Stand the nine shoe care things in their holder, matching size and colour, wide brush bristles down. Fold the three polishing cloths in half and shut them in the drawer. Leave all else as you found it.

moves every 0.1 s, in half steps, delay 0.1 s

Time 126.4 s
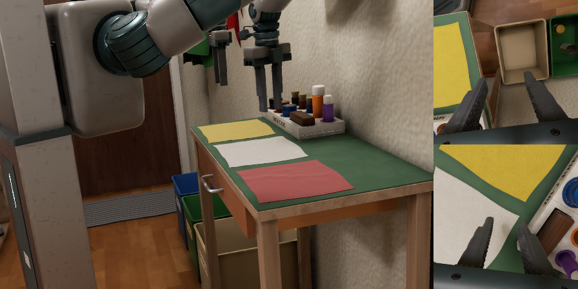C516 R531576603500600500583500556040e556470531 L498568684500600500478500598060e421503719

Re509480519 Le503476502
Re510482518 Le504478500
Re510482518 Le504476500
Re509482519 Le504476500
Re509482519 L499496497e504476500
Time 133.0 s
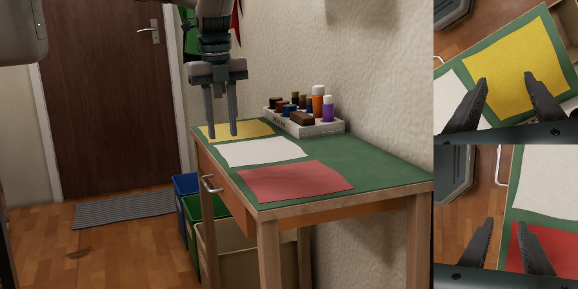C516 R498575542500600500598500521040e504454477 L497568630500600500516500599060e440482690

hold
hold
hold
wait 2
R488508508500500498500e504524501
R477518519501500496495e507552504
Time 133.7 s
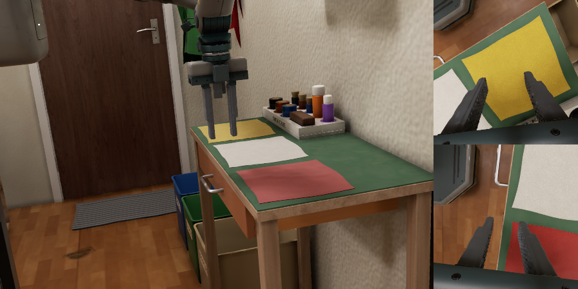C516 R498575542500600500598500521040e504454477 L497568630500600500516500599060e440482690

R463534535502498492500e511578517
R456542548503498488496e509584535
R448552556503498486500
R445556561503500486497
R447556564505500487500
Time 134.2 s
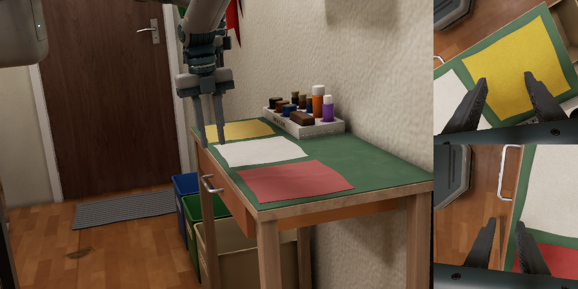C516 R490583550506600501597494522031e506469483 L497568630500600500516500599060e440482690

R451560561505498489497
R464568558504498493500
R480576553e485570566
R493578539e486562546 L498498498
R501574523e485558531
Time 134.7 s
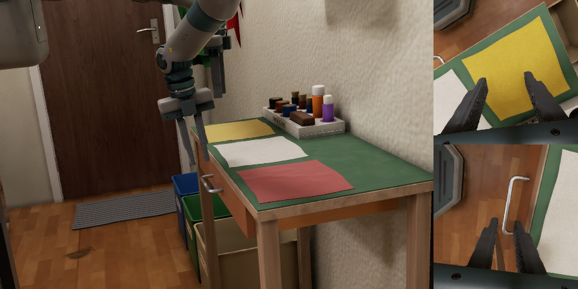C516 R481598565513599503597487522025e505485500 L497568630500600500516500599060e439482690

R504558509
R503540503
R502520500
hold
hold
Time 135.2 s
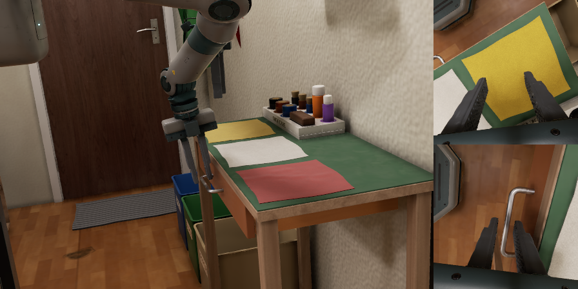C516 R482611568513599503597487522025e503494504 L497568630500600500516500599060e440482690

hold
hold
hold
R501498496
hold
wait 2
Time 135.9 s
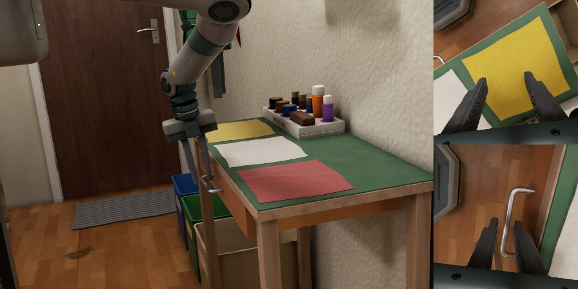C516 R482611568513599503597486522025e503494504 L497568630500600500516500599060e440482690

hold
R498502498
R498506498e497514497
R500512498e495522495
R500512500500500498500e495524493
R500512500e495524495
R500512500e495522493
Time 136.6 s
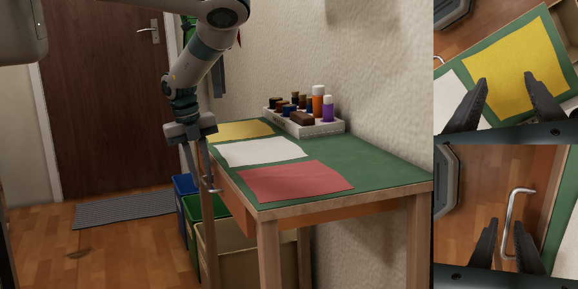C516 R483613568514599503596486522025e502497503 L497568630500600500516500599060e440482690

R500512498e495522493
R500512498e495520495
R500512498
R502512498
R500512498
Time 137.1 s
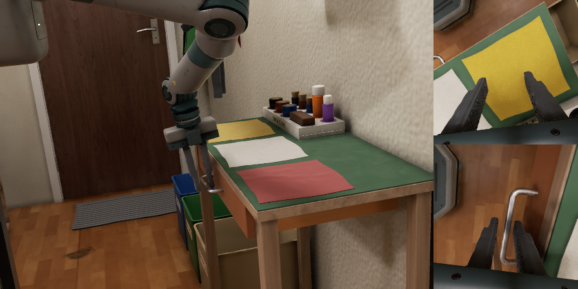C516 R483616568514599503596486522025e501502502 L497568630500600500516500599060e440482690

hold
hold
R498500500
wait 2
R498498498500502500475
hold
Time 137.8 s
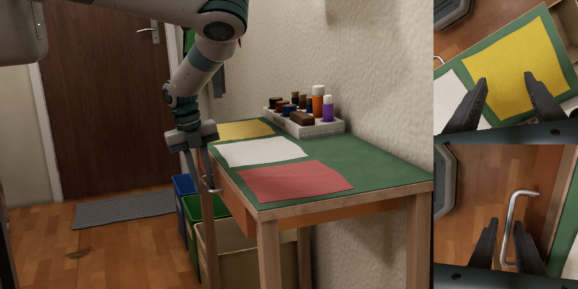C516 R483618568514599503596486522025e501503502 L497568630500600500516500599060e440482690

hold
R497498497500500500500
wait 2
R495498497
R491498496
R487498495
R479498493
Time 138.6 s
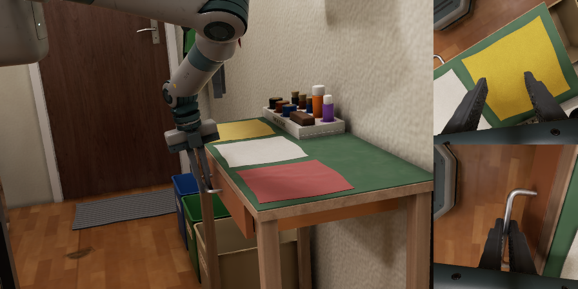C516 R483618568514599503596485522010e501503502 L497568630500600500516500599060e440482690

R471498491
R463498490
R458498488
R452498487
R446498486
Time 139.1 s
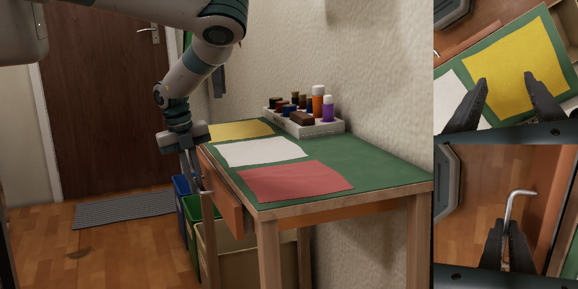C516 R477618567515599503596485522010e500505502 L497568630500600500516500599060e439482690

R442498485
R438498484
R438498484
R438498484
R438498484
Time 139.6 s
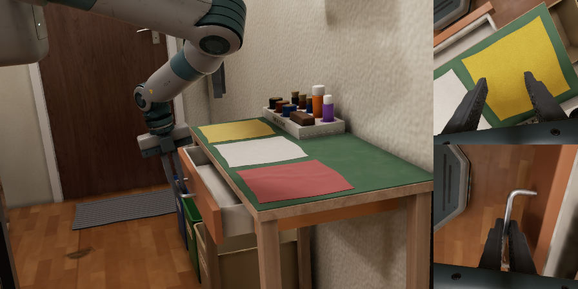C516 R466618564515599503596485522010e499509502 L497568630500600500516500599060e439482690

R438498484
R438498484
R438498484
R442498485
R444498485
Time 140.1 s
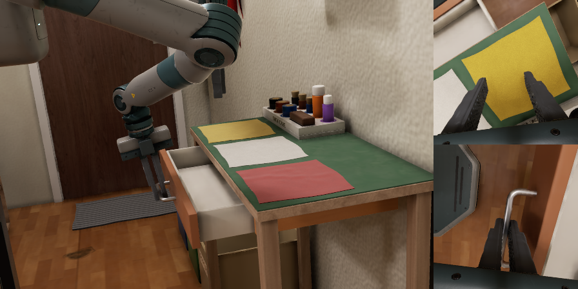C516 R454618562515599503596485522010e496515504 L497568630500600500516500599060e440482690

R450498487
R454498487
R459498489
R465498490
R473498492
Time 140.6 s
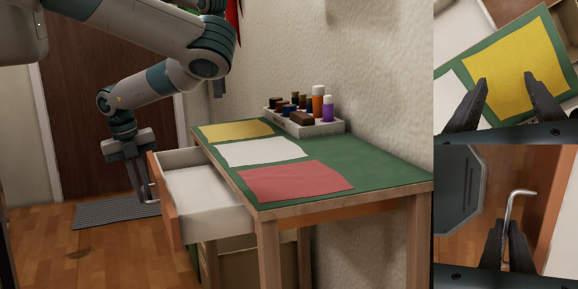C516 R445618560515599503596485522010e493520506 L497568630500600500516500599060e440482690

R481498494
hold
hold
hold
E500507
E500529
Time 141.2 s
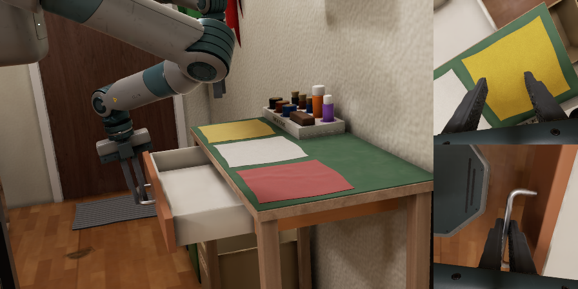C516 R443618559515599503596485522010e492522506 L497568630500600500516500599060e440482690

E500556
E500574
E500570
E500546
hold
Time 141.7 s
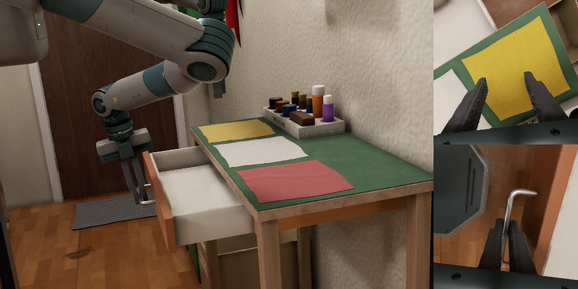C516 R443618559515599503596485522010e492522506 L497568630500600500516500599060e440482690

hold
hold
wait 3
R493498496
R489498495
R483498494
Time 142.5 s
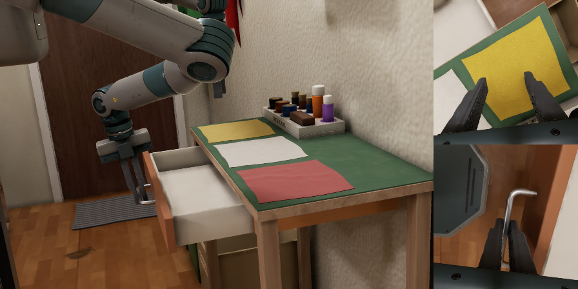C516 R442618559515599503596485523010e492522506 L497568630500600500516500599060e440482690

R479498493
R479498493
R481498494
R481498494
R481498494
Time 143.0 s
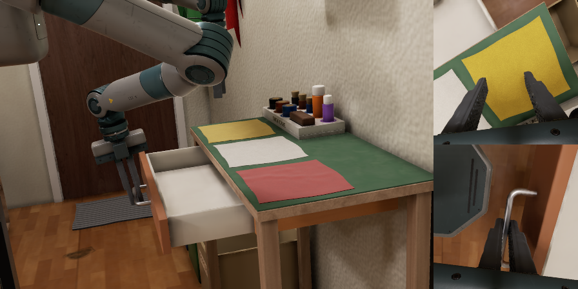C516 R440618558515599503596485522010e491524507 L497568630500600500516500599060e440482690

R479498493
R479498493
R479498493
R479498493
R481498494
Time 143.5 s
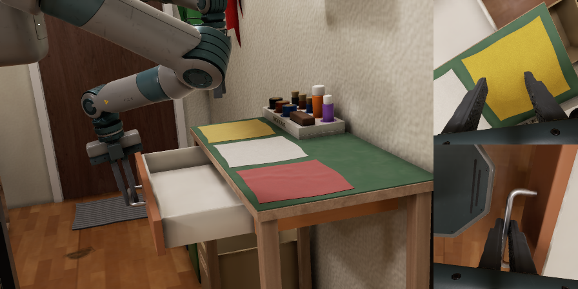C516 R436618558515599503596485522010e490525507 L497568630500600500516500599060e440482690

R481498494
R481498494
R479498493
R479498493
R479496493
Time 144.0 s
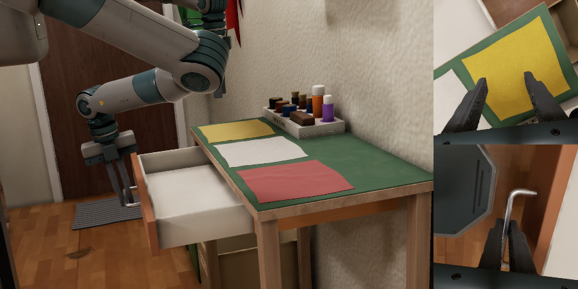C516 R433618557515599503596485522010e489527508 L497568630500600500516500599060e440482690

R479496493
R479496493e497502505
R479496493
R481496494
R481496494
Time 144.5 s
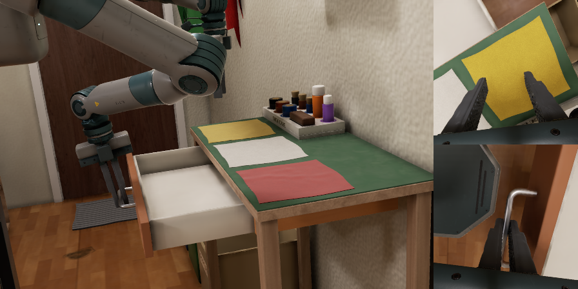C516 R430618556515599503596485522010e488529509 L497568630500600500516500599060e440482690

R481496494
R479496493
R479496493
R479496493
R481496494
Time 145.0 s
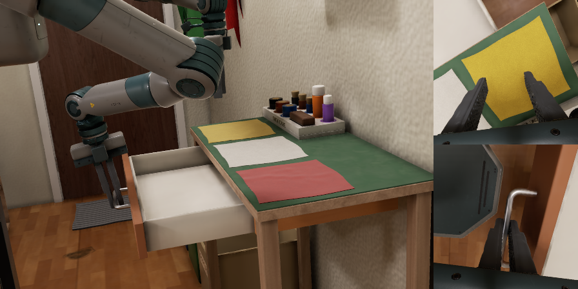C516 R427618556515599503596485522010e486531510 L497568630500600500516500599060e440482690

R481496494
R481496494
R479496493
R479496495
R480496496
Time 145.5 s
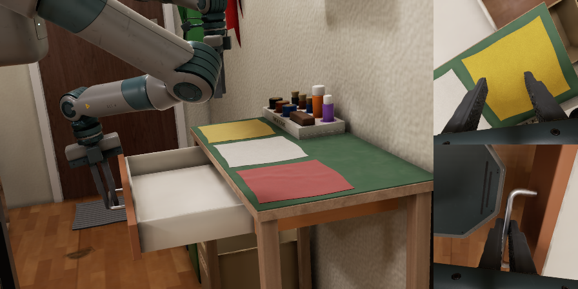C516 R424618555515599503596485522010e485533511 L497568630500600500516500599060e440482690

R484496496
hold
hold
hold
R498498498500500500500
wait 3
